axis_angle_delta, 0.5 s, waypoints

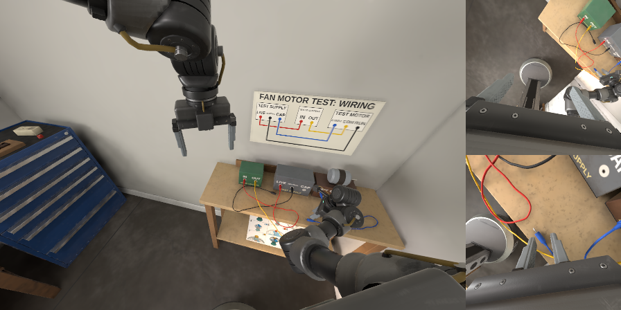R 426 -493 55, 21 15 -97, 61 -79 1, 28. L 457 -27 525, 0 0 -100, 0 -100 0, 110. Camera 133 -19 770, 74 -17 -65, -22 -98 0

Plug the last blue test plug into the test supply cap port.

right position: -0.9 0.2 -1.8; rotation: 0.02 -0.01 1.00 23.6
left position: 0.0 0.0 0.0
